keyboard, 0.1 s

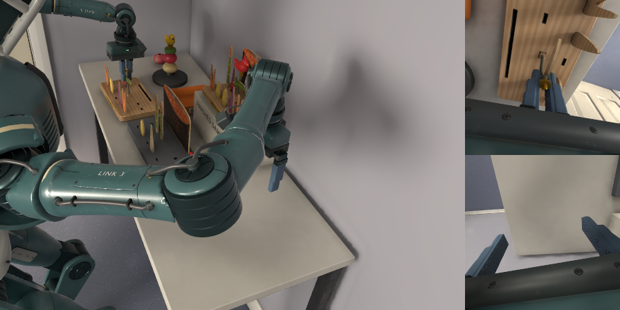R 103 543 655, 0 100 0, -56 0 83, 110. L -293 689 1260, -3 100 -2, -84 -4 -54, 9. Base. Camera 783, 6 62 78, 100 -10 0

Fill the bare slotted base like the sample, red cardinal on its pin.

L> x9
